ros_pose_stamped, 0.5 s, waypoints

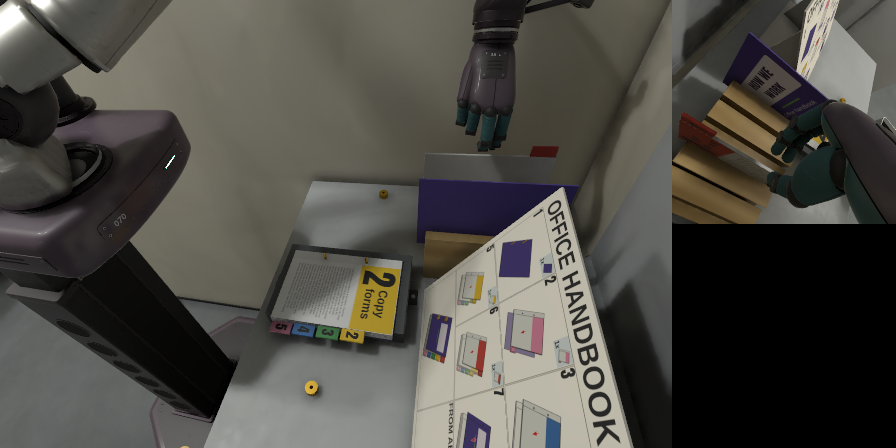R 616 272 225, -2 18 -98, -1 -98 -18, 16, tips 15 31 125, 23 63 125, 7 62 126, -10 40 66, -22 39 60. Base. Camera 535 -267 586, -25 64 -72, 97 22 -13
pose: {position: {x: 0.6156, y: 0.2722, z: 0.2252}, orientation: {x: -0.996, y: 0.006, z: 0.012, w: 0.092}}
gripper: {position: 0.0161}
thumb: {thumb_x: 0.0146, thumb_y: 0.0313, thumb_z: 0.1247}
index: {index_x: 0.0234, index_y: 0.0626, index_z: 0.1253}
middle: {middle_x: 0.0067, middle_y: 0.0621, middle_z: 0.1255}
ring: {ring_x: -0.0103, ring_y: 0.0400, ring_z: 0.0657}
little: {little_x: -0.0217, little_y: 0.0386, little_z: 0.0599}
base: {forward: 0.0000, left: 0.0000, turn_left: 0.000}

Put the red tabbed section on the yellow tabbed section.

pose: {position: {x: 0.6211, y: 0.2723, z: 0.1766}, orientation: {x: -0.997, y: 0.002, z: -0.002, w: 0.077}}
gripper: {position: 0.0166}
thumb: {thumb_x: 0.0147, thumb_y: 0.0312, thumb_z: 0.1248}
index: {index_x: 0.0235, index_y: 0.0625, index_z: 0.1253}
middle: {middle_x: 0.0067, middle_y: 0.0621, middle_z: 0.1256}
ring: {ring_x: -0.0103, ring_y: 0.0399, ring_z: 0.0656}
little: {little_x: -0.0214, little_y: 0.0386, little_z: 0.0599}
